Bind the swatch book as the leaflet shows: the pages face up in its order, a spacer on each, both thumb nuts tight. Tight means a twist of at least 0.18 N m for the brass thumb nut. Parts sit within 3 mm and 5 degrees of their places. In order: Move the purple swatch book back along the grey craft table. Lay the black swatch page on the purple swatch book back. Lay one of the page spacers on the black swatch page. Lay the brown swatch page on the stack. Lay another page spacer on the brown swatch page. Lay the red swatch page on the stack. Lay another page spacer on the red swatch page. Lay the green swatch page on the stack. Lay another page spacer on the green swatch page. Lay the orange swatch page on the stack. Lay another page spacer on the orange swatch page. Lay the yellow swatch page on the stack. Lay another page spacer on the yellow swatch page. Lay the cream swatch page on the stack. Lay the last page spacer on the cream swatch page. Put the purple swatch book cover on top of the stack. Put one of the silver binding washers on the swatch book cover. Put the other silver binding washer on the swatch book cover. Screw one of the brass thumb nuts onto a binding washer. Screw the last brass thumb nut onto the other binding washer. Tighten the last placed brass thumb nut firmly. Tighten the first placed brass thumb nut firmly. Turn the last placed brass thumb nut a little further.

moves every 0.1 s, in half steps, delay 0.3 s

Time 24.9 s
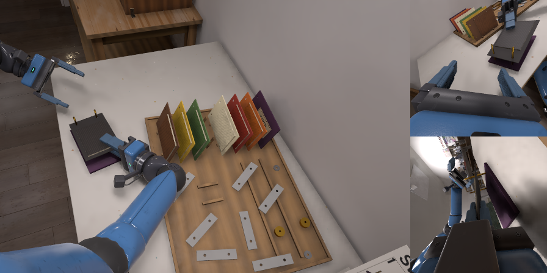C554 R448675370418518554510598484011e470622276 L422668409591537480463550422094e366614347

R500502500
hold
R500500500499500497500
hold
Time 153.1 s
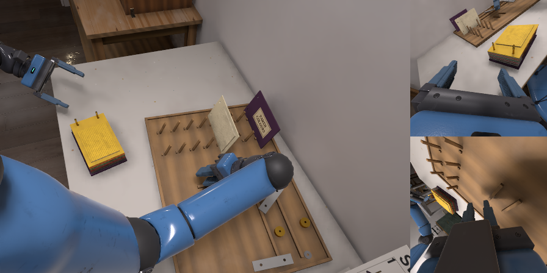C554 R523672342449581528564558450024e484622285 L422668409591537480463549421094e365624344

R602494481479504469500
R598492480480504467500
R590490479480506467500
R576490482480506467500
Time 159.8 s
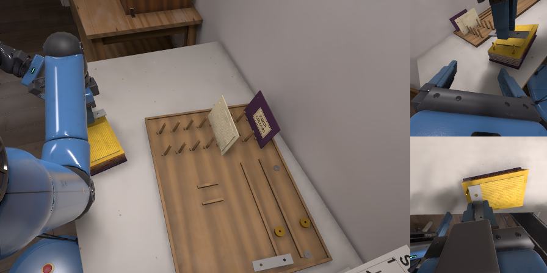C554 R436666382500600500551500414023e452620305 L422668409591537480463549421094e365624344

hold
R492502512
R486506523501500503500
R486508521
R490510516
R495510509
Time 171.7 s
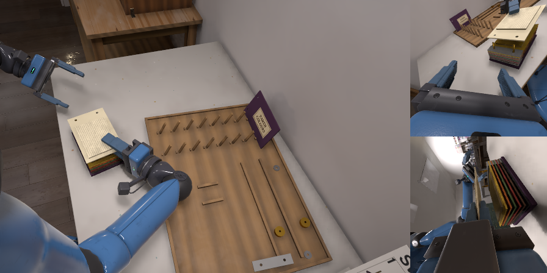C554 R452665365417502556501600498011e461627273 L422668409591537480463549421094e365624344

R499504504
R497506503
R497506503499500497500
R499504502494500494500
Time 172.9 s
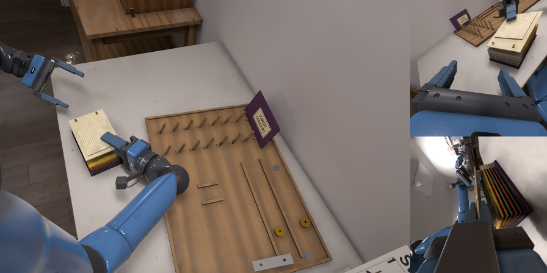C554 R450668368417510556506599491011e461627274 L422668409591537480463549421094e365624344

R500498500493502495500
R500498500486502491500
R499500502486500491500
R499502502487500493500
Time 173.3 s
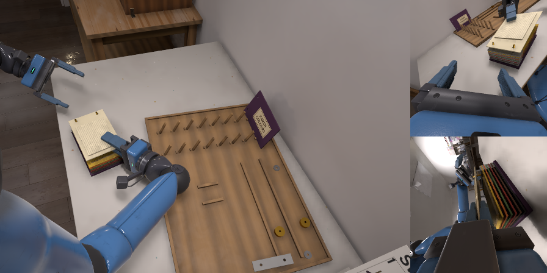C554 R450667368417512555507599489011e461627274 L422668409591537480463549421094e365624344

hold
hold
hold
hold
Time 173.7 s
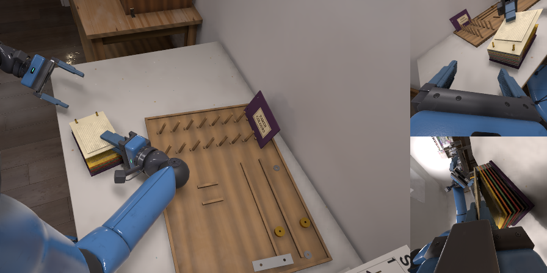C554 R450667368418520554511598481011e460627273 L422668409591537480463549421094e365624344

R503500499500500500514
hold
hold
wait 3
R505500487
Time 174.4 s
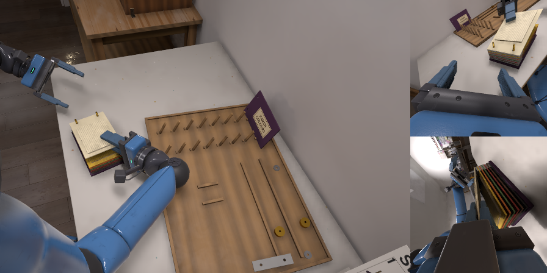C554 R450668368418519554511598481019e460627273 L422668409591537480463549421094e365624344

R518500466
R531498449
R533498442
R540502442495502496500
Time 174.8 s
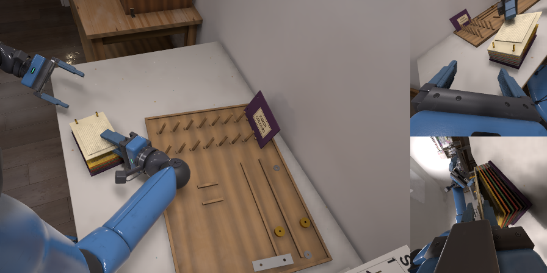C554 R451668366418520554511598481025e459627271 L422668409591537480463549421094e365624344

R550506443487508489500
R562508445481512483500
R572510447477512481500
R581510450473514480500
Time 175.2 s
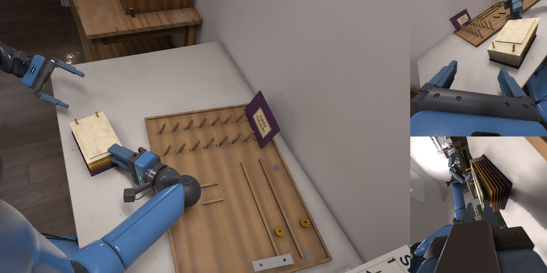C554 R459668355419521555512597480025e456627267 L422668409591537480463549421094e365624344

R586510454474516478500
R590508455474516478500
R594508455474514478500
R595506453474514478500
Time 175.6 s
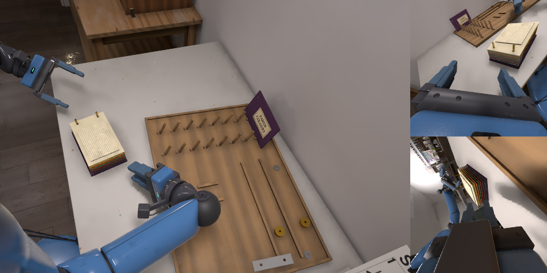C554 R477670342431544557524589460025e452626266 L422668409591537480463549421094e365624344

R597504454472516477500
R597504454472516477500
R596502451474516478500
R596502451473516480500
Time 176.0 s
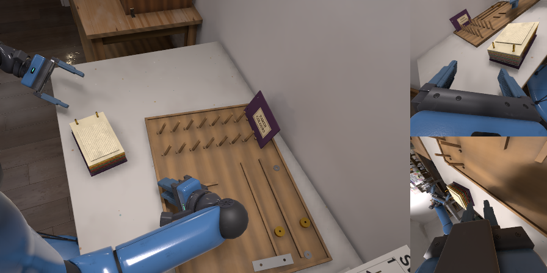C554 R497671332446565554531574441025e456627269 L422668409591537480463549421094e365624344

R596500451473516480500
R596500451472516477500
R596498449472516477500
R594496450474516478500
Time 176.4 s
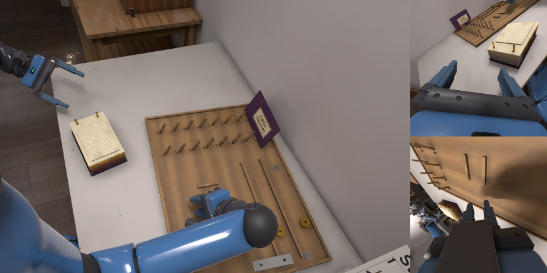C554 R516672322462580546533558426025e462627271 L422668409591537480463549421094e365624344

R590496449474516478500
R588494450472516477500
R582492453472516477500
R572492458474514478500
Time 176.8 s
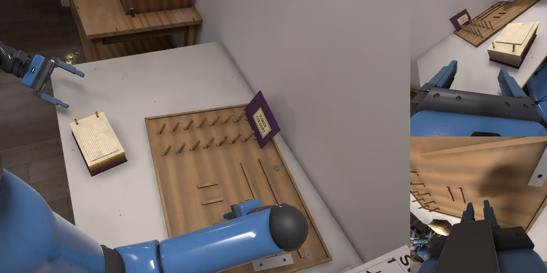C554 R536672311480593532531537412025e471626273 L422668409591537480463549421094e365624344

R561494466474514478500
R545500475477514481500
R524512487485508488500
R508516494494502494500
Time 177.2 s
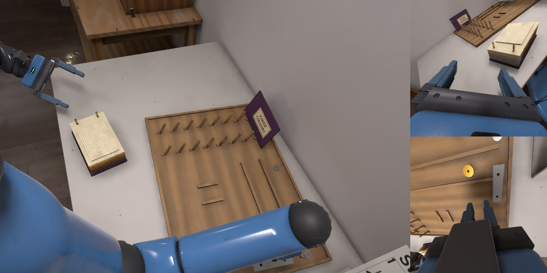C554 R556670300501599512523511403025e479624275 L422668409591537480463549421094e365624344

hold
hold
hold
R486510486500502500507
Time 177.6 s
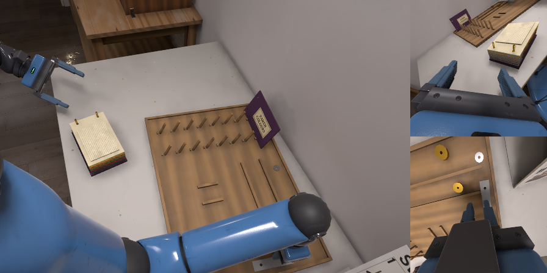C554 R560673297509600502518500402025e479624275 L422668409591537480463549421094e365624344

R473522474
R473522474502502501500
R479516482
R487516489
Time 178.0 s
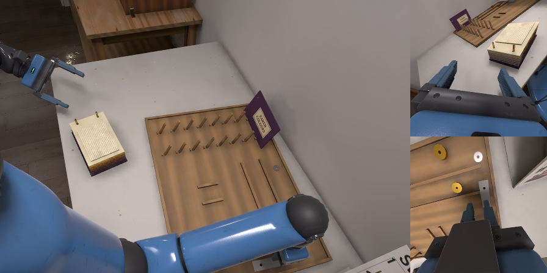C554 R559673296509600502518500402025e477625275 L422668409591537480463549421094e365624344

R492520493
R496522494
R497524497
R498522499
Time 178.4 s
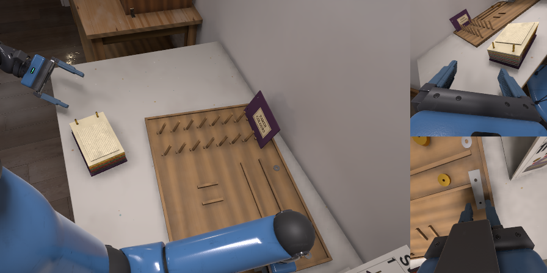C554 R554678291509600503517501401032e471626273 L422668409591537480463549421094e365624344

R500518500501500498500
R500512500
hold
hold
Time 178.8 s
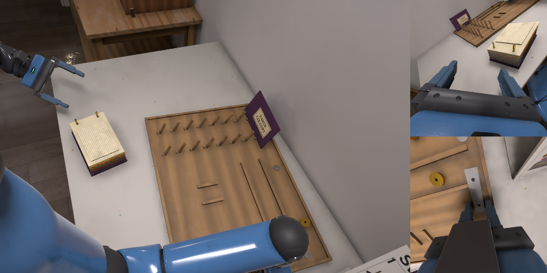C554 R554683291509600503517501401032e470626273 L422668409591537480463549421094e365624344

hold
R500498500500500500468
hold
hold
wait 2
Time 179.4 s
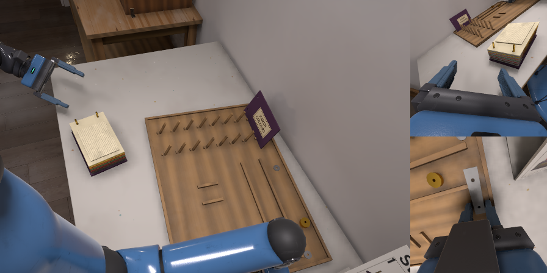C554 R554684291509600503517501401032e470626273 L422668409591537480463549421094e365624344

hold
R497486503
R493462508497498501500
R479460529497496503500
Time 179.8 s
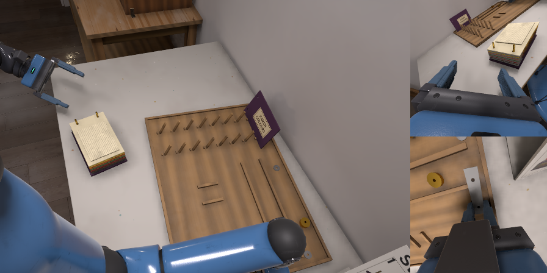C554 R554684291509600503517501401023e470626273 L422668409591537480463549421094e365624344

R457476561495494502500
R442490581494494504500
R438492586494494504500
R437492584497492503500
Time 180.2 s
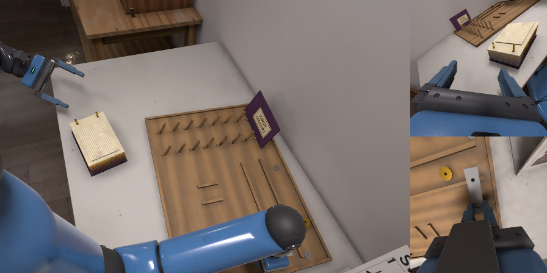C554 R550678296508600501519500402023e470626273 L422668409591537480463549421094e365624344

R435490581497492503500
R432488580497494503500
R432486580499494504500
R430486579499494504500
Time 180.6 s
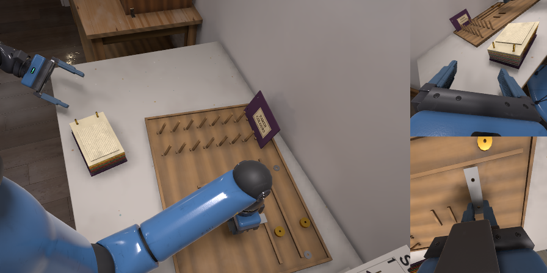C554 R536676315506600497524495403023e466626274 L422668409591537480463549421094e365624344

R427484576497494501500
R425484575497494501500
R423484573499494502500
R420482569499492502500
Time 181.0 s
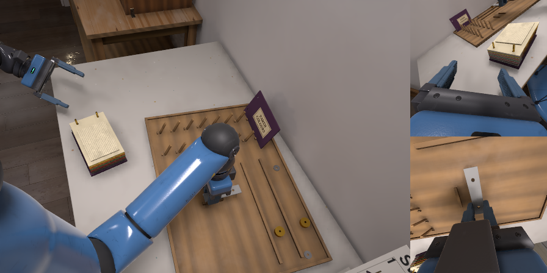C554 R519672334505600494529492405023e465626277 L422668409591537480463549421094e365624344

R419482567499492502500
R416484564501494503500
R413486560504494501500
R410490557502492501500
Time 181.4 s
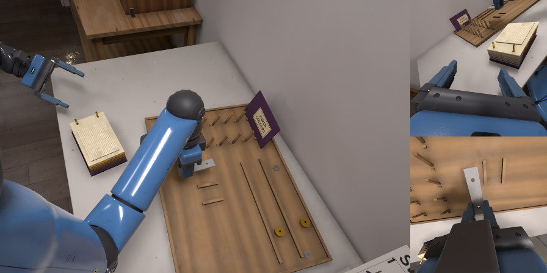C554 R501669349506600492535491407023e465626283 L422668409591537480463549421094e365624344

R409492555501492503500
R406494550503492503500
R402494544503494503500
R399494539502494505500
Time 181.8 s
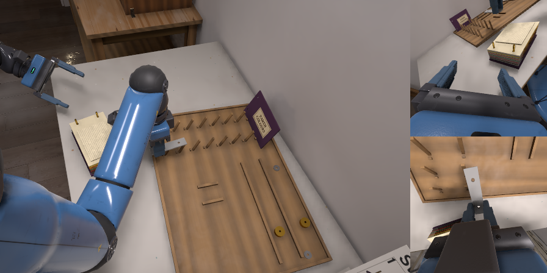C554 R481666362506600494540492409023e463625289 L422668409591537480463549421094e365624344

R398492536502492505500
R398492532502494505500
R396492529502494505500
R398492525504494506500
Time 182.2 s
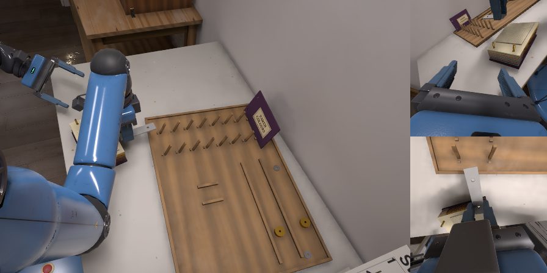C554 R462665370504600496544494410023e460624294 L422668409591537480463549421094e365624344

R398492524505492504500
R419500518505494504500
R454512509503496503500
R482516504
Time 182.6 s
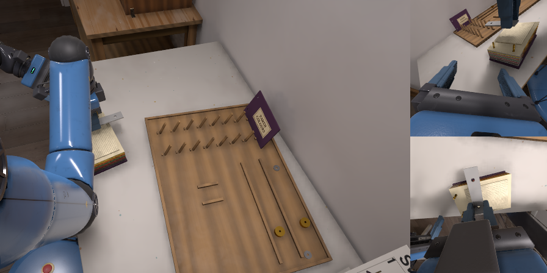C554 R436663377502600498550498413023e452621301 L422668409591537480463549421094e365624344

hold
hold
hold
hold
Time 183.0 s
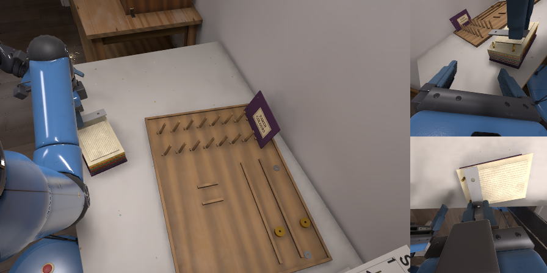C554 R430666378501600500551499414023e450621302 L422668409591537480463549421094e365624344

hold
hold
hold
hold
hold
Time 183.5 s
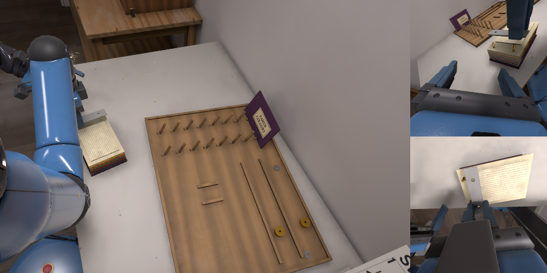C554 R430666378500600500551500414023e450621302 L422668409591537480463549421094e365624344

R492502512499500502500
R486506523499498502500
R486508523501498503500
R488510515
R494510506
R497510501
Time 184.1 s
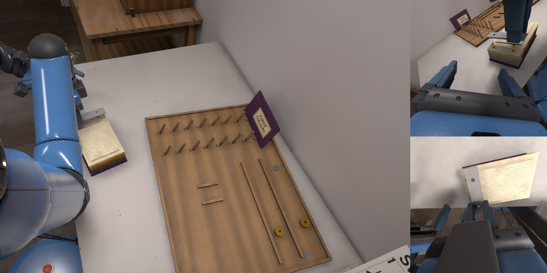C554 R428667381500600499552500414023e449619305 L422668409591537480463549421094e365624344

R500510500
R500508500
R500508500
R500506500
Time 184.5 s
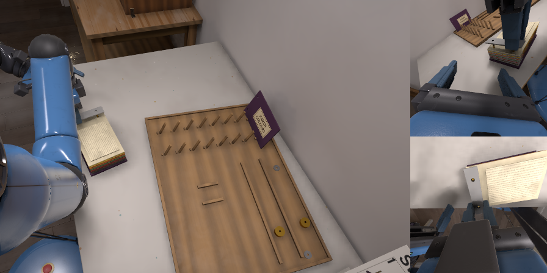C554 R427669383499600500552501415023e449619306 L422668409591537480463549421094e365624344

hold
hold
hold
R501508498
